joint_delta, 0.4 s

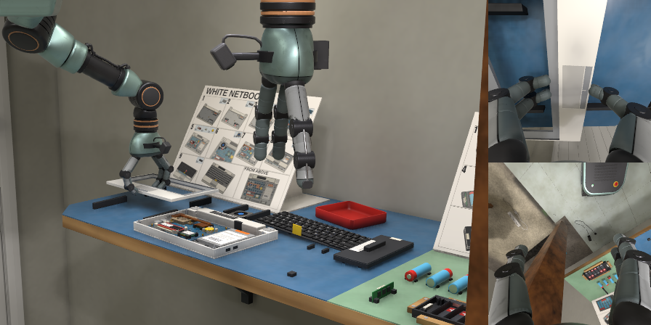R joints -32 120 128 -89 47 136, 364 -366 304, 0 0 -100, 0 100 0, 126, tips 0 -75 146, 12 74 147, -12 74 147. L joints -20 54 73 60 -62 16, 281 596 39, -2 0 -100, -85 -53 2, 52, tips 0 35 136, 12 -34 137, -12 -34 137. Torso joints 941. Base. Camera 150 -1132 467, 21 96 -20, 98 -21 0

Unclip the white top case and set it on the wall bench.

R500500501499500501500 L539459448464501465485t500492499i500507498m500507498 B500500500
